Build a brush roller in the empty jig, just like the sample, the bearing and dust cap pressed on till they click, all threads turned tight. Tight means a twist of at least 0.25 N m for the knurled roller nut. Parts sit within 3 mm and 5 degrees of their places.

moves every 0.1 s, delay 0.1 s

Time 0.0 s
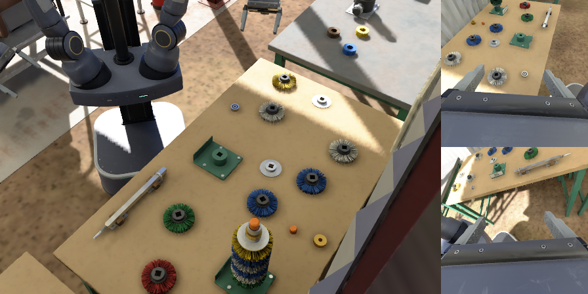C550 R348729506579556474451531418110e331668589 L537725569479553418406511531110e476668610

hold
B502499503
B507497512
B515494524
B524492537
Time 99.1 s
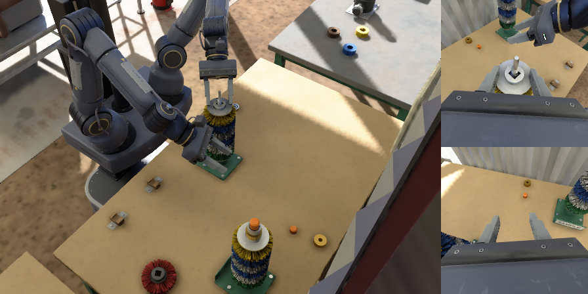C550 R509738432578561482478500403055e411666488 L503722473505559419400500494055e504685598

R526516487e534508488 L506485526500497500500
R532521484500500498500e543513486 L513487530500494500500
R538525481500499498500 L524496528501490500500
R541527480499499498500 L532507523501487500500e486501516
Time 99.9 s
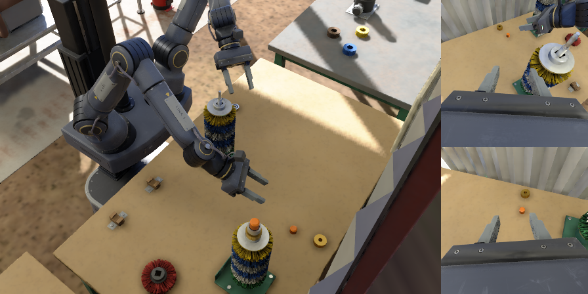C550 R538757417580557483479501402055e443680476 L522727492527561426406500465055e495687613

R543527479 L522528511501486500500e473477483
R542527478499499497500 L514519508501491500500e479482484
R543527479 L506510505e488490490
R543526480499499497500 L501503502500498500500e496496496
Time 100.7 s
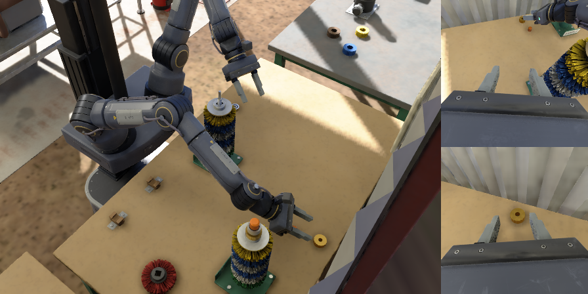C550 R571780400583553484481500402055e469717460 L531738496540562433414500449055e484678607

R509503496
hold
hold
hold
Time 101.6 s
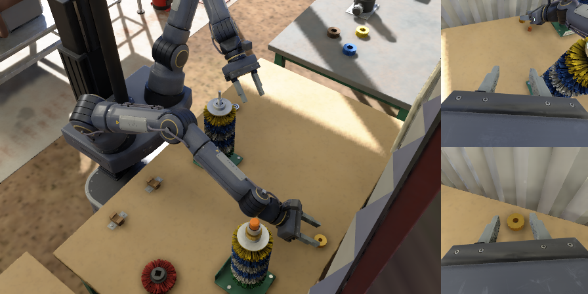C550 R577784398584552483481500402055e472728457 L531738496540562433414500449055e484678607

R506514499
R504511499
R502506500
hold
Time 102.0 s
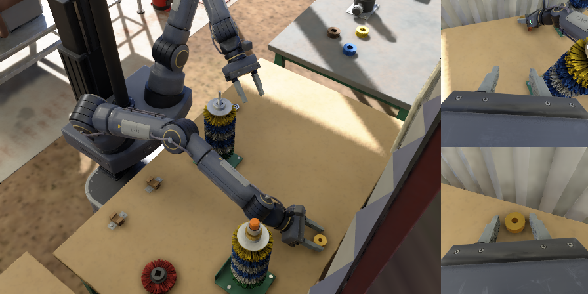C550 R580790397584552483481500402055e473736455 L531738496540562433414500449055e484678607

hold
R498498500500499500470
hold
hold
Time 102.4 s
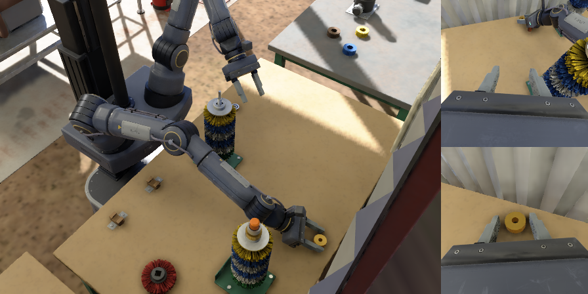C550 R580790397584552484481500402055e473737455 L531738496540562433414500449055e484678607

hold
hold
hold
hold
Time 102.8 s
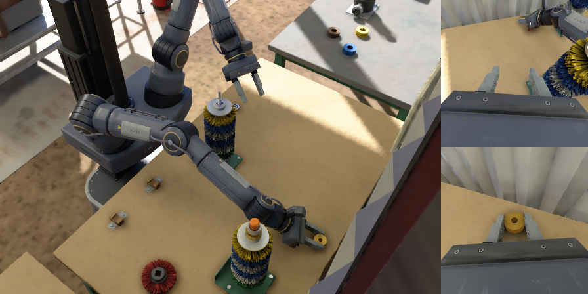C550 R580790397584552484482500402037e473737454 L531738496540562433414500449055e484678607

hold
R499490501
R497479502
R492466507500499499500
R486460513500498499500
R480456520500496500500
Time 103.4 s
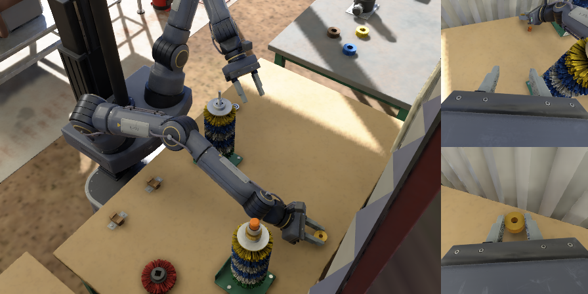C550 R579783398584552484482500402037e472731456 L531738496540562433414500449055e484678607

R475458526500494501500
R472459528500494500500
R471460528500494500500
R471461528500494500500
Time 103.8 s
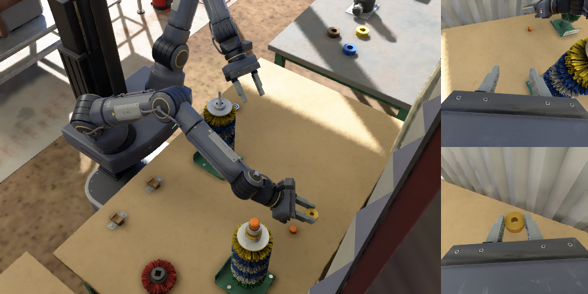C550 R570766408585552490489500401037e466708464 L531738496540562433414500449055e484678607

R471460530501494501500
R471462530501494501500e474465521
R470462530500494500500e472467520
R469463530500494500500
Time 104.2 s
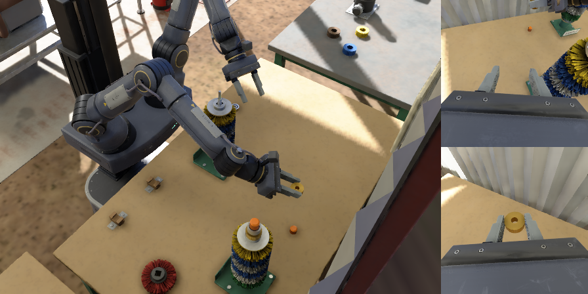C550 R558750420585552497497500400037e455691472 L531738496540562433414500449055e484678607

R468462531500494500500
R468465531500494500500
R468465532500494500500
R467466531500494501500
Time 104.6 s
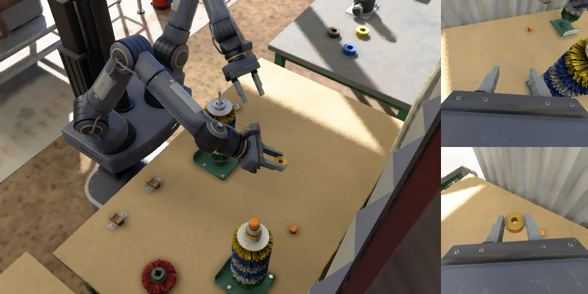C550 R546735433586552504505500400037e441678480 L531738496540562433414500449055e484678607

R467467531500494501500
R467468533500494500500
R466468534500494500500e455485511
R466470533500494500500e455488510
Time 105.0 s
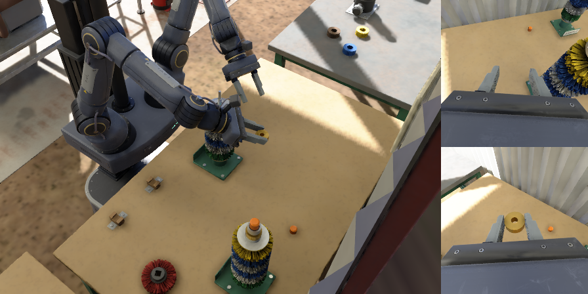C550 R532722446585552512514500401037e423669485 L531738496540562433414500449055e484678607

R465471534500494500500
R464471535500494500500
R464473535500494500500
R467477532500495500500e454500496
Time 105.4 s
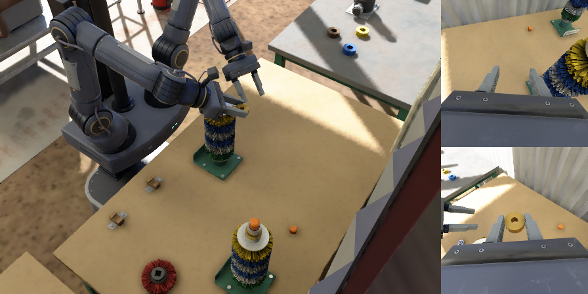C550 R518710461583552519522500402037e402665487 L531738496540562433414500449055e484678607

R470480529500496500500e465502507
R476484523500496500500e476502513
R483487517e484502512
R490492508500499500500e491501506
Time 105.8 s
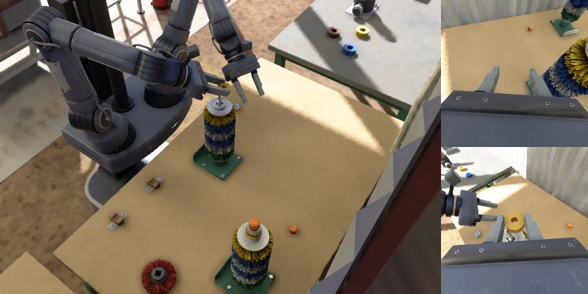C550 R506703473582552525529500404037e386665489 L531738496540562433414500449055e484678606

hold
hold
hold
R500506500
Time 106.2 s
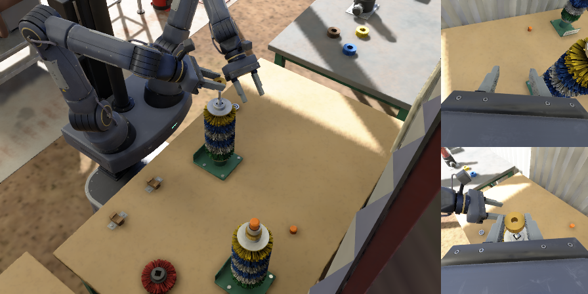C550 R504701475581552526530500405037e384666490 L531738496540562433414500449055e484678606

R500514500
R499520500
R498520501
R498518501
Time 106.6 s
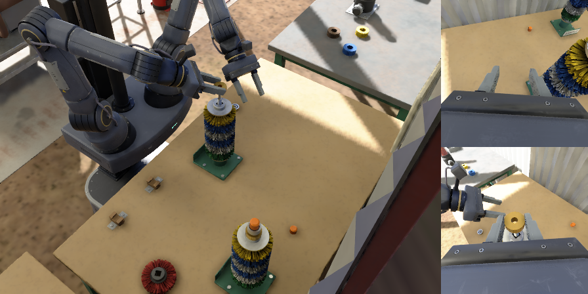C550 R504706475582552526530500405037e384666488 L531738496540562433414500449055e484678606

R499515500
R499512500
R499509500
hold
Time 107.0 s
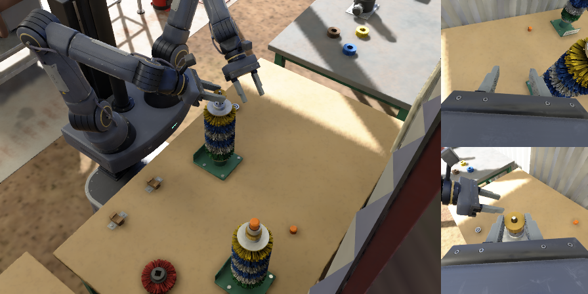C550 R504713475582552525530500405037e384666485 L531738496540562433414500449055e484678606

R499501500
hold
hold
R499501500
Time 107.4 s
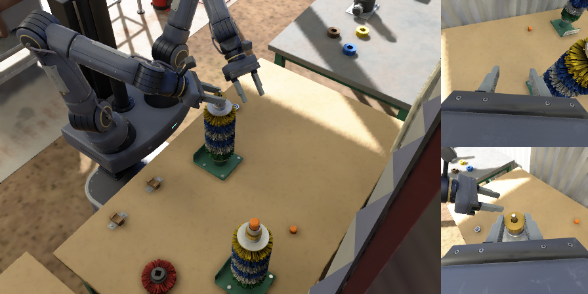C550 R504714475582552525530500405037e384666484 L531738496540562433414500449055e484678606

R499504500
R499506500
R499505501500500500515
R499503500
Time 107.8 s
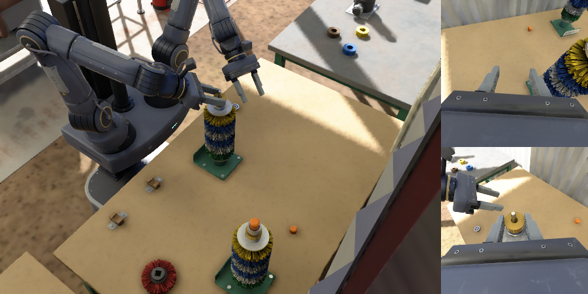C550 R504716475581552526530500405037e384666483 L531738496540562433414500449055e484678606

hold
hold
hold
hold
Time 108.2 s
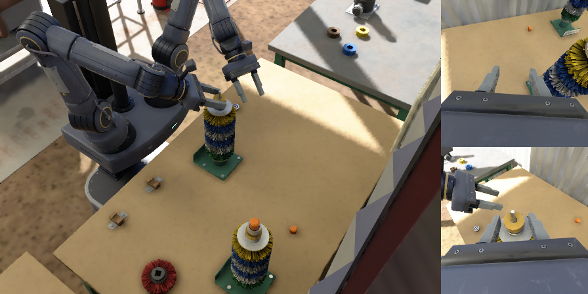C550 R504717475581552525530500405052e384666483 L531738496540562433414500449055e484678606

hold
R499499500500502503500
R499499500500504506500
R500500500501507510500
R500500499501510513500
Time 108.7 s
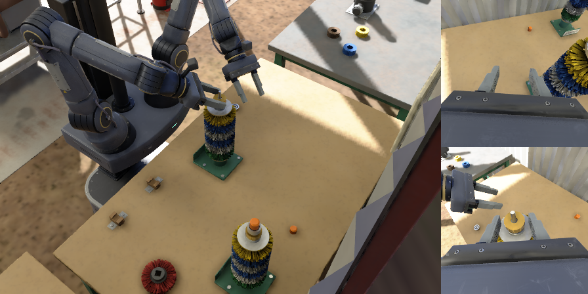C550 R504717475579557523526502404052e386665487 L531738496540562433414500449055e484678606

R500501499501511516500
R499501499501511517500
R499501499502511517500
R498500499502512517500
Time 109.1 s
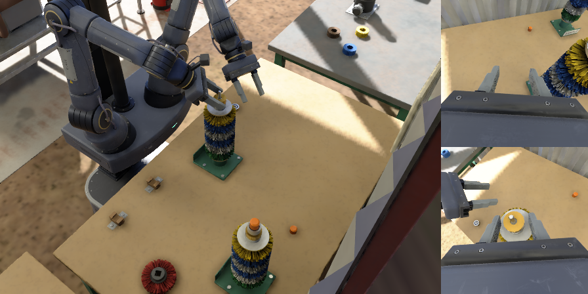C550 R505718474567573513510508401052e396666505 L531738496540562433414500449055e484678606

R498501499501512517500
R498501500501511516500
R498501500501512517500
R497500500502512517500
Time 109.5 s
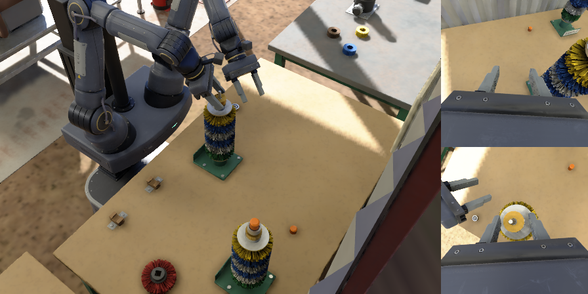C550 R504718474549587504490510401052e409669515 L531738496540562433414500449055e484678606

R497500500502511516500
R497500499502511516500
R498501500501511517500
R497501500501511517500
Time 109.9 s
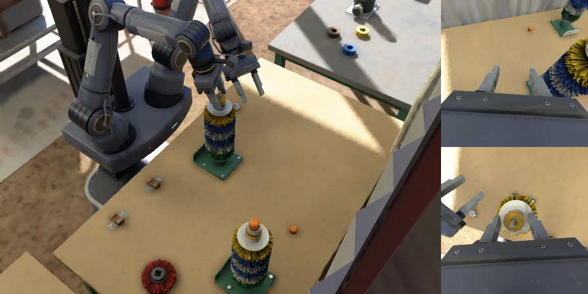C550 R504719474527596500472508404052e422674518 L531738496540562433414500449055e484678606

R497500501501511516500
R497500501502510514500
R497500501502508511500
R497499500501502507494
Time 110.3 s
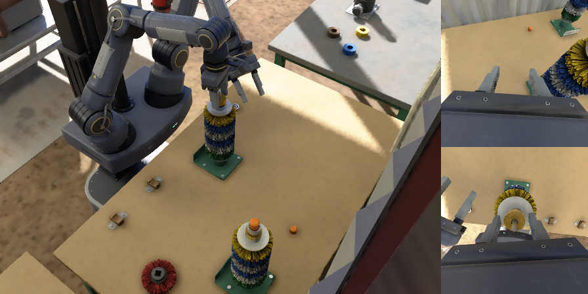C550 R503719475505600500456502410052e435678516 L531738496540562433414500449055e484678606

R498499500500483504500
R499499500500463501500
R499499499500453500500
R498499500500451499500
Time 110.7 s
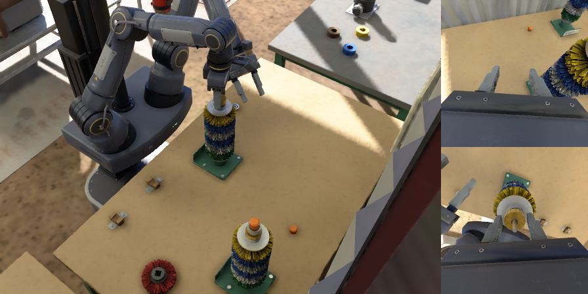C550 R503719475500600500486500401046e437679513 L531738496540562433414500449055e484678606

R498500500500450499500
R499500500500451499500
R499499499500450500500e498498494
R499499499500451500500e501500499
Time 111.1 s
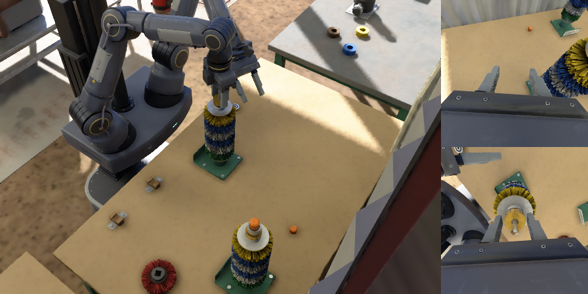C550 R503719475500600500554500416046e433675508 L531738496540562433414500449055e484678607

R499499500500450500500e501501501
R499499500500450500500e500500500
R498500500500450500500e500500499
R498500500500455500500e501501501
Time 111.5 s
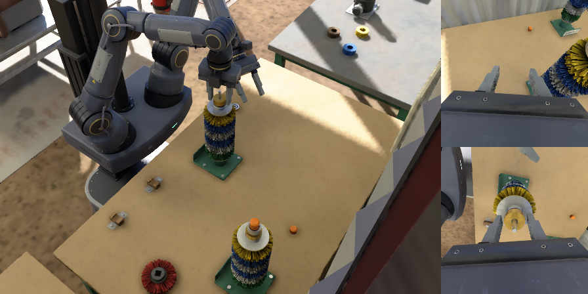C550 R503719475500600500596500472046e433675507 L531738496540562433414500449055e484678607

R499499500500471500500
R499499500
hold
R498499500500500500483
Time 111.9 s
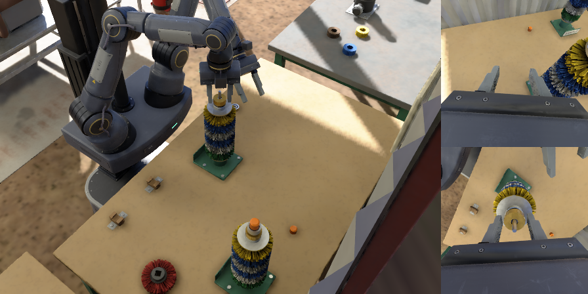C550 R503719475500600500600500507046e433675507 L531738496540562433414500449055e484678607

hold
hold
hold
hold
hold
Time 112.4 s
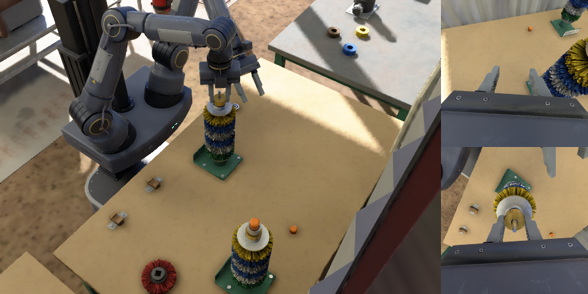C550 R503719475500600500600500507035e433675507 L531738496540562433414500449055e484678607

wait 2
R499500500500500499490
R499500500500501499500
R499500499500506500500
R499500499500514500500e504503506
R498500500500530499500
R498500500500545499500
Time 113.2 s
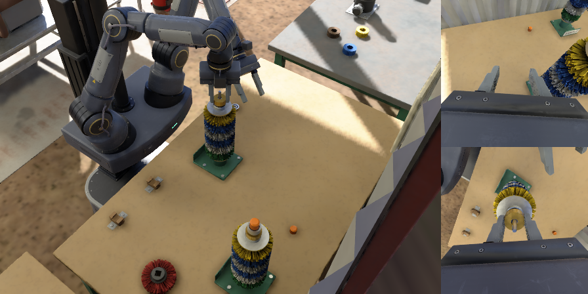C550 R503719475500600500600500498035e434675508 L531738496540562433414500449055e484678607

R499500500500552500500
R499500500500555500500e512512514
R499500500500555500500
R498500500500554500500
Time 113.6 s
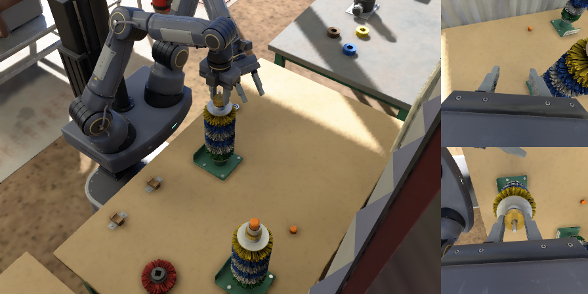C550 R503719475500600500575500434035e437679513 L531738496540562433414500449055e484678606

R498500500500556500500
R498500500500555500500
R498500500500556500500e514514511
R499500500500554500500
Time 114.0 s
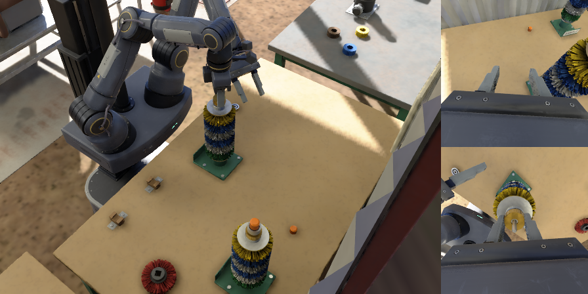C550 R503719475500600500506500400035e441683518 L531738496540562433414500449055e484678607

R499500500500555500500e507507504
R498500500500556500500e503503501
R498500499500556500500e501500500
R498500500500556500500e500499500
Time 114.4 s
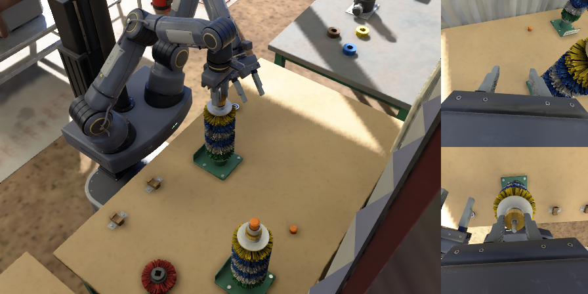C550 R503719475500600500434500425035e445687520 L531738496540562433414500449055e484678607

R499500500500556500500e501500500
R498500500500555500500e500500499
R499500500501556500500e502501499
R498500500501556500500e501500499
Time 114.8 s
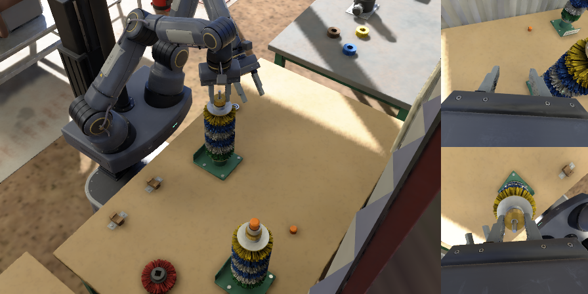C550 R503719475500600500400500494035e445687520 L531738496540562433414500449055e484678606

R499500500501555500500e501500499
R498500500501556500500e501501500
R499500500501556500500e500499499
R499500500500555500500e500500499
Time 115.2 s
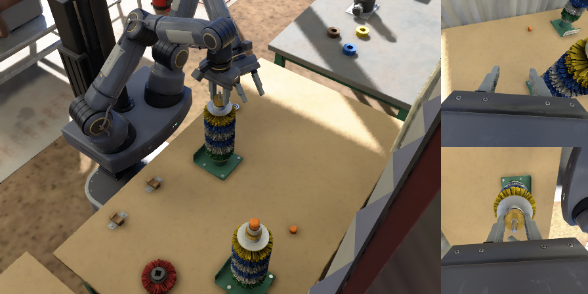C550 R503719474500600500426500567035e445687520 L531738496540562433414500449055e484678607

R499500500500555500500e500500499
R499500500501554500511
R498500500501538500500
R499500500500522500500
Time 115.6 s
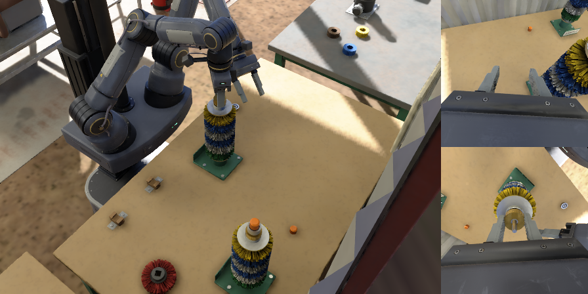C550 R503719474500600500494500600035e445687520 L531738496540562433414500449055e484678607

R498499500500504500500
R498499500500490499500
R498499500500470499500
R499499500500452500500
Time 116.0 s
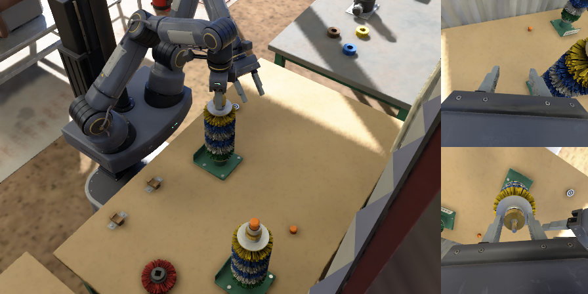C550 R503719475500600500507500600046e446688521 L531738496540562433414500449055e484678607

R499499499500443500500
R499499499500442500500
R498499500500441500500
R499500500500441500500
